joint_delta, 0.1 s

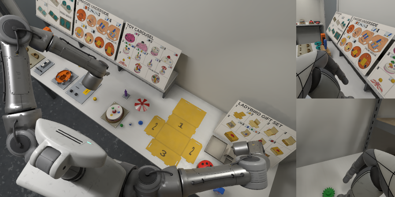R joints 62 80 -120 61 -102 57 -11, 410 -813 875, 25 -40 -88, -85 -52 0, 15, tips 15 29 134, 16 73 136, 7 47 80, -11 43 71. L joints 119 53 -122 124 -126 73 0, 603 199 1143, 55 -26 -79, -43 -90 -1, 16, tips 15 -28 134, 16 -73 136, 7 -47 80, -11 -44 71. Torso joints 825. Base. Camera 54 -218 2015, 46 12 -88, 33 -94 4

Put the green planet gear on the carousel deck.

R454464516417544482463499t500500500i500500500m500500500r500500500 L500501500501499500500501t500500500i500500500m500501500r500500500
